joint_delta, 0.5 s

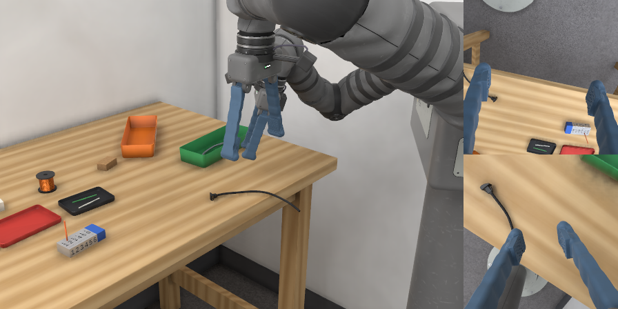R joints 41 33 -38 129 154 165 -28, 463 -170 94, 28 4 -96, 22 -98 3, 43. L joints 126 39 -110 121 -93 95 -161, 405 135 239, 0 0 -100, 46 89 0, 124. Camera 270 1010 601, 18 -90 -40, -98 -20 0

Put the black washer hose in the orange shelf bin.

R506463443535502502691500
